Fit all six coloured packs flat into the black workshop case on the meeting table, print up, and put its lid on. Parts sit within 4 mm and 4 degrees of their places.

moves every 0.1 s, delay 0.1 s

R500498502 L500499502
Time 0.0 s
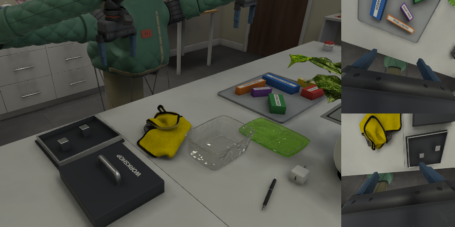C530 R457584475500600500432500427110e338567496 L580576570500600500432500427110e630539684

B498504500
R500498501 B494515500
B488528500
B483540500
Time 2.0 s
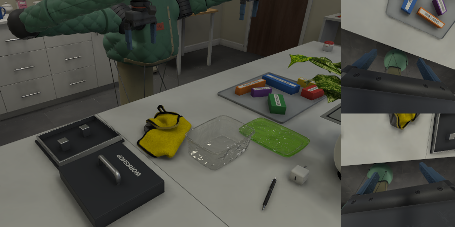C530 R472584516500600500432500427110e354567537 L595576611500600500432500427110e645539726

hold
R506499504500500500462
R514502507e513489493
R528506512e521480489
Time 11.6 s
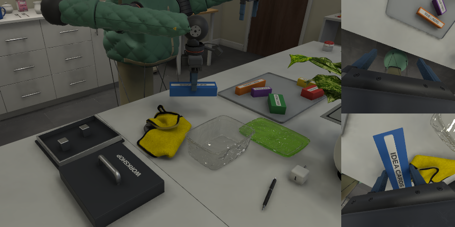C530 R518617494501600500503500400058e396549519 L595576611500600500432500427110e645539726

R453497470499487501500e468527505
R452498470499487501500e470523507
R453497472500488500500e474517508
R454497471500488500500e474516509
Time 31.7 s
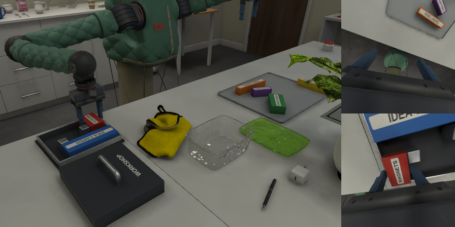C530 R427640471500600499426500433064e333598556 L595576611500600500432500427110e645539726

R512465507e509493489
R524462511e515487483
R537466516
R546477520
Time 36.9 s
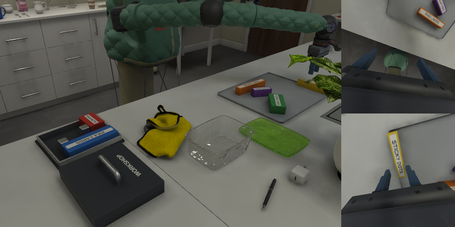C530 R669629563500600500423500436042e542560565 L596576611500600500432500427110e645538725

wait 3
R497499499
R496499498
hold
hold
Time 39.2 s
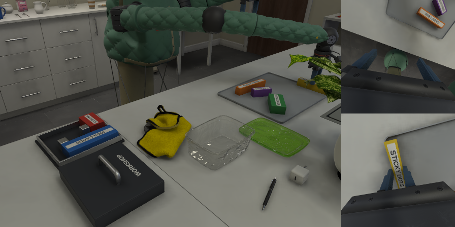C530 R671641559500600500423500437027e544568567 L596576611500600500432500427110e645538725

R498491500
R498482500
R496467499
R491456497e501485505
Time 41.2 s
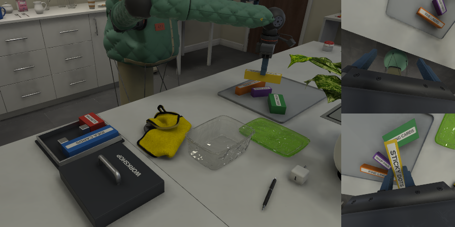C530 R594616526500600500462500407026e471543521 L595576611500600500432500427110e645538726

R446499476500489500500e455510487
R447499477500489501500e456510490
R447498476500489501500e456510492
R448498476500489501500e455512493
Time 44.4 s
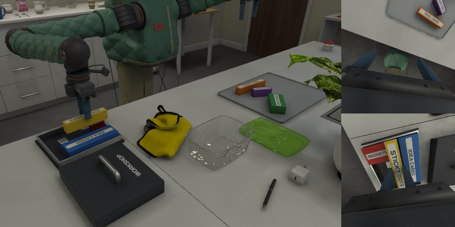C530 R428626453500600500566500425026e343586545 L595576611500600500432500427110e645539726

R500501501
R500499501
hold
hold
R500498502
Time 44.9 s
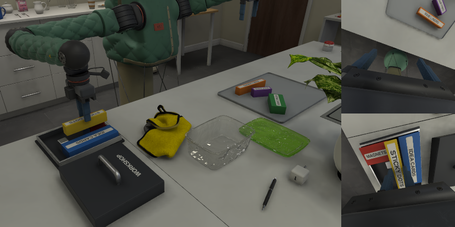C530 R428627453500600500566500425026e342586545 L595576611500600500432500427110e645539726

hold
R501498503
R502498503
hold
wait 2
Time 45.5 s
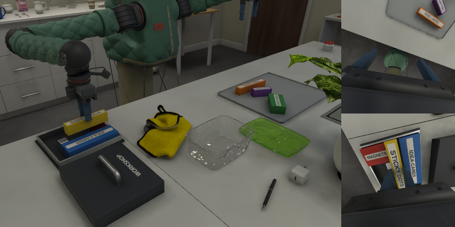C530 R429627453500600500566500425026e342586545 L595576611500600500432500427110e645539726

R500501500500499500500
R501504500
R501506500500499500500
R500507500
R500509501
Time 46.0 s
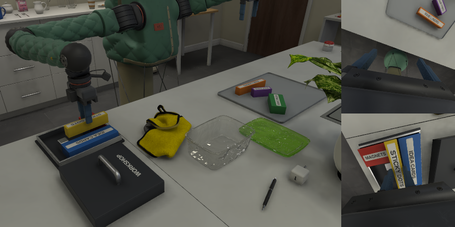C530 R429630453500600500567500426026e343586545 L595576611500600500432500427110e645539726

R500509501
R500510502
R500511501
R500510501
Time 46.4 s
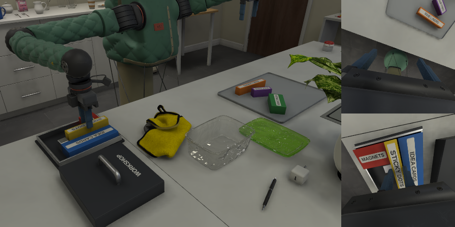C530 R429634453500600500567500426026e342586545 L595576611500600500432500427110e645539726

R500507501
hold
hold
hold
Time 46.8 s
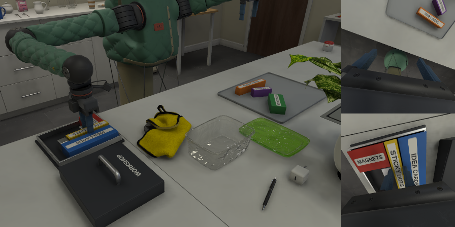C530 R429638453500600500567500426026e342587546 L595576611500600500432500427110e645539726

hold
hold
hold
R499498501
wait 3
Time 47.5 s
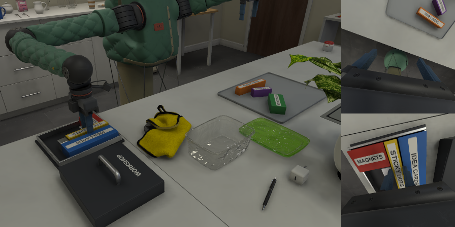C530 R429638453500600500567500426026e342587546 L595576611500600500432500427110e645539726

R500498501500500500510
R500498501500500500509
hold
hold
R500494501
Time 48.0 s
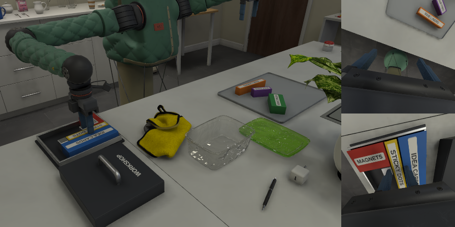C530 R429638453500600500567500426035e342587546 L595576611500600500432500427110e645539726

R501488501
R506478504
R515468507500499500500
R527467511500498500500
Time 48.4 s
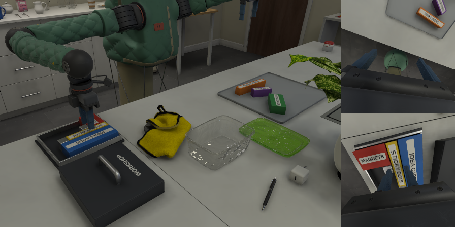C530 R430632453500600500567500426035e343586545 L595576611500600500432500427110e645539726

R539473515500497500500
R548481518500495500538
R551488519500494500500
R550494520500495500500e528481480 Le500501494
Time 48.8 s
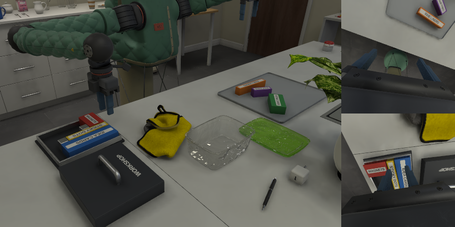C530 R448623459500600500572500430047e349582540 L595576611500600500432500427110e645539726

R550496520500495500500
R555496521500494500500
R556497522500494500500
R551499520500494499500
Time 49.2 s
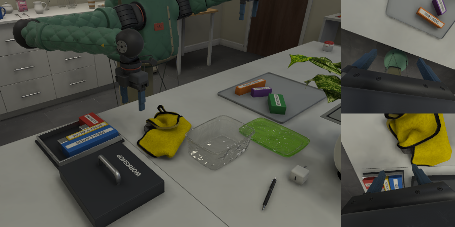C530 R470622466499600500577501436073e360575532 L595576611500600500432500427110e645539726

R551498520500494499500e539481481
R551498520500494500500
R552497520500494500500
R552499520500494499500
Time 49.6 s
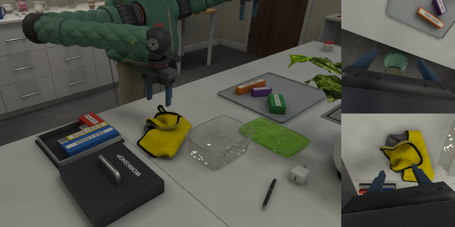C530 R491622474499600500582501443073e373568525 L595576611500600500432500427110e645539726

R552498520500495499500e547485484
R552498520500495500500e547484486
R551497520500494500500e550485487
R550498520500494500500e549488489
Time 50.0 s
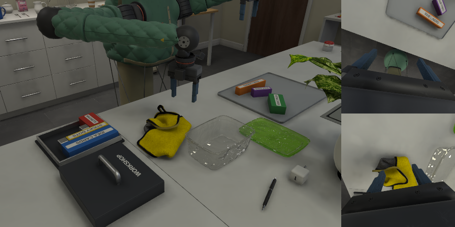C530 R514622481499600500587501450073e391561519 L595576611500600500432500427110e645539726

R551498519500494499500e551490490
R553498520500494499500e554492491
R551498519500495499500e553494493
R551499520500495500500e555494495
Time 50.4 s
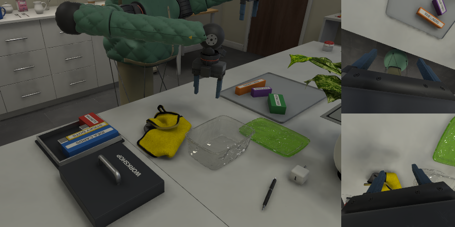C530 R533622487500600500590500457073e410556514 L595576611500600500432500427110e645538726

R550498520499494500500e555495497
R551497520499494499500e556496499
R552498520500494499500e557497501
R552498520500495500500e558499503
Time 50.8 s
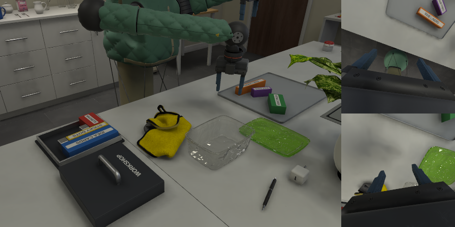C530 R558622496500600500594500465073e430553513 L595576611500600500432500427110e645538726

R553498520500495500500e559500505
R552499520500494499500e558502507
R551499519499494499500e557503509
R550498520499495500500e558506511
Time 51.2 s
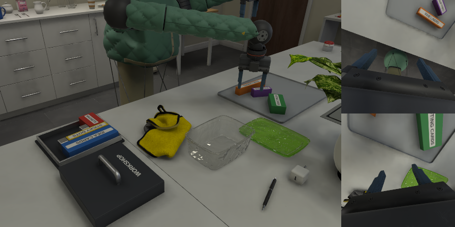C530 R580623503500600500596500473073e452551515 L595576611500600500432500427110e645538725

R551499520500495500500e559508513
R549504519500496499500e557511514
R545506517e552511515
R534508513499499499500e543510514
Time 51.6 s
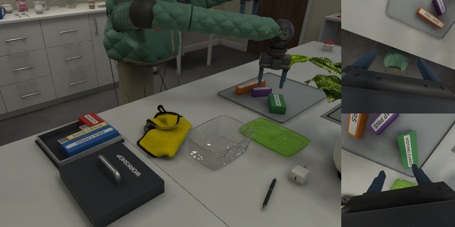C530 R602624511500600500598500479073e474552519 L595576611500600500432500427110e645538726

R523508509e533513510
R512507505e521512506
R504505503500500500500
R500503500
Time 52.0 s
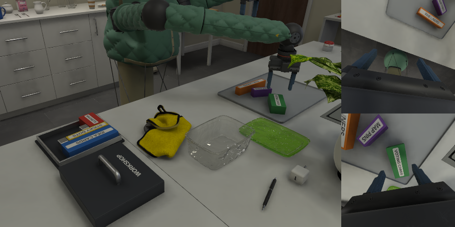C530 R611627514500600500598500480073e485555522 L596576611500600500432500427110e645538726

hold
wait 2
R499499501
hold
R498499500
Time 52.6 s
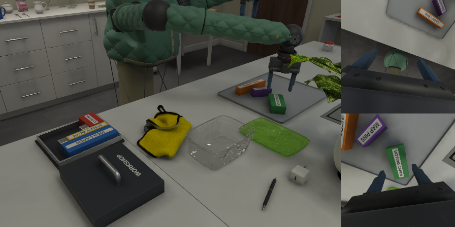C530 R611629514500600500598500480073e485555523 L596576611500600500432500427110e645538726

R498499500
hold
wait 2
R499505500
R499513499
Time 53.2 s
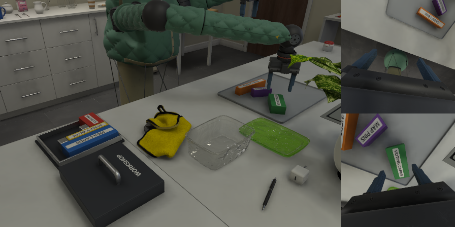C530 R611629514500600500598500480073e485555522 L595576611500600500432500427110e645538726

R500523498
R500527498e510520501
R499524500e510516502
R499515500e508513502
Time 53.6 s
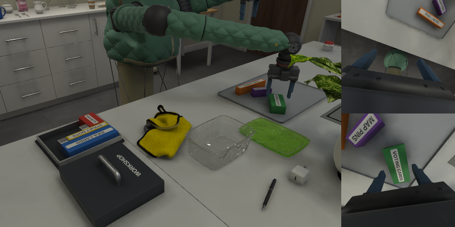C530 R611638513499600500598501480073e486560522 L596576611500600500432500427110e645538726

R499505501e508511502
R499501501e508506503
Re508506503
hold
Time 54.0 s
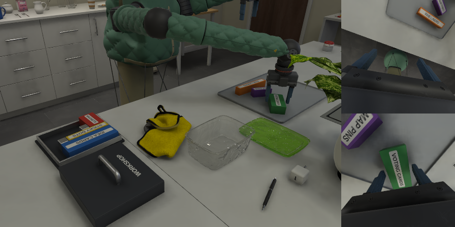C530 R611642513500600500598500480073e487562522 L595576611500600500432500427110e645538726

R500498500500500499460
R499498500500500499460
R499498500500500500460
R499498500500500500490
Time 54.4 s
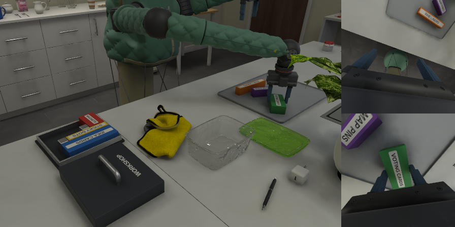C530 R611642513500600500598500480058e486562522 L596576611500600500432500427110e645538726

R499497501500500500490
R499492501500500500490
R499483500
R496468499e503491503
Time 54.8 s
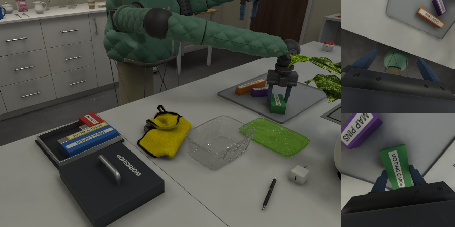C530 R611641513500600500598500480057e486561522 L596576611500600500432500427110e645538726

R492456499e498485502
R480454496500501500500e487484498
R466460491500502500500e474486493
R455471487500503500500e463491489
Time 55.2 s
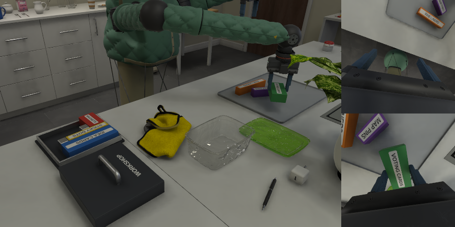C530 R608626512500600499598500479057e481554521 L595576611500600500432500427110e645538726

R449481485501504500500e459496488
R446490485501505500500e456500488
R445494485500506501500e456504489
R445497485500506501500e455504491
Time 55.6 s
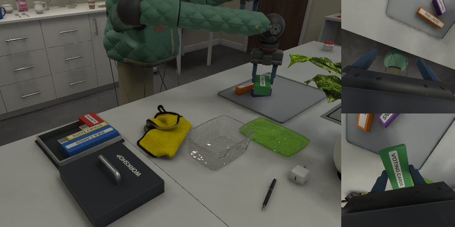C530 R587618507501600500597499474057e461549516 L595576611500600500432500427110e645538726

R444498485500505500500e454506492
R445499486500505500500e455507494
R445498485500505501500e456507496
R447498486501505501500e458508498
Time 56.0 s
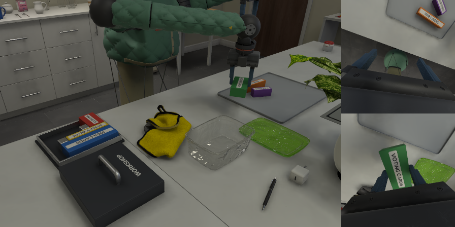C530 R564617500501600499594499466057e437550514 L595576611500600500432500427110e645538726

R446498486501506500500e455508500
R446498486500506500500
R445498486500505501500
R446497486500505501500
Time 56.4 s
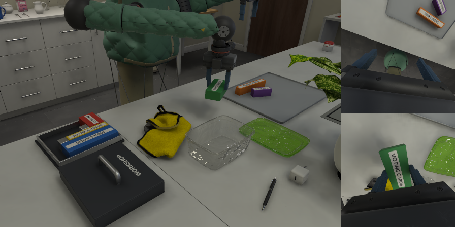C530 R541618494501600500591499459057e415553514 L595576611500600500432500427110e645538726

R446498485500505500500e458513506
R446498486500505500500e459511508
R446498486500505501500e461513509
R447497486500505501500e462515510
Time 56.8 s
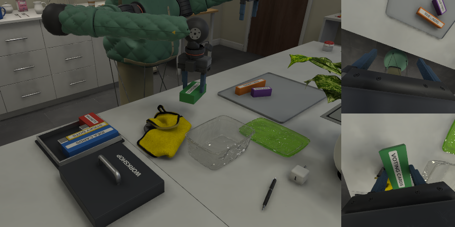C530 R521618489501600500588499453057e394559518 L595576611500600500432500427110e645539726

R447498486500506500500e461516512
R446498486500506500500e463517513
R446498486500505500500e465517514
R446498486500505501500e466517515
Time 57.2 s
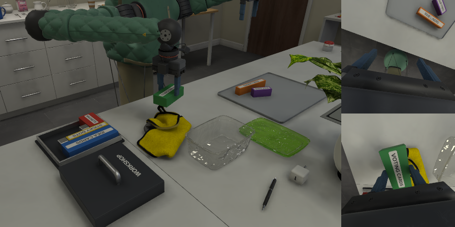C530 R495618482501600500584500445057e375566524 L595576611500600500432500427110e645539726

R447497486500505501500e467518516
R446497486499505500500e469519517
R445498485500505500500
R446498486500506501500
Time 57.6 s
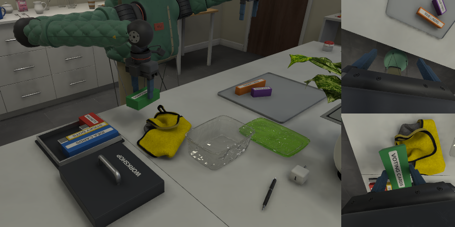C530 R475617477500600500580500440057e359575533 L595576611500600500432500427110e645539726

R446498486500506501500
R447497486499505500500
R447498486500505500500
R447498486500505500500
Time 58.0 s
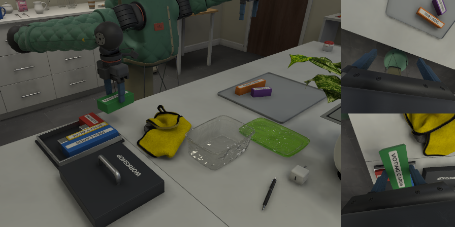C530 R448618470500600500574500433057e346583542 L595576611500600500432500427110e645539726

R446499486500505501500e484517516
R447501486499505501500
R449505486499504500500
R452512488500503500500
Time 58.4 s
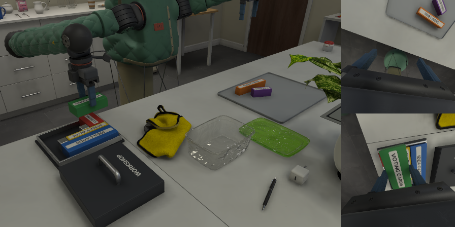C530 R426618464500600500569500428057e338591550 L595576611500600500432500427110e645539726

R459517490
R474517494e495506506
R486516497e498505503
R495510499e501501499
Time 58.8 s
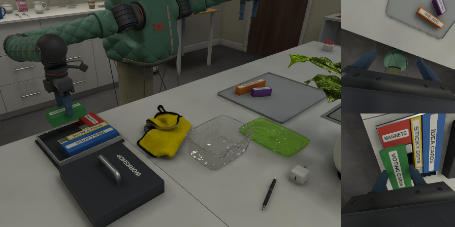C530 R409625460501600500567500426057e332596557 L595576611500600500432500427110e645539726

R499504501e502500498
R500500501e503497496
R500499501e503496496
Re503496496
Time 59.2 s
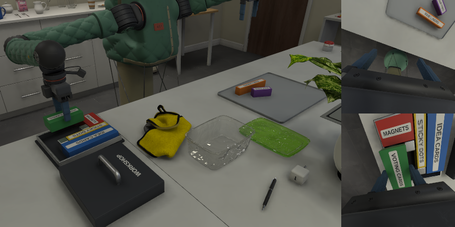C530 R407629459500600500567500426057e332597558 L595576611500600500432500427110e645539726

hold
hold
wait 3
R501497502
R501496502
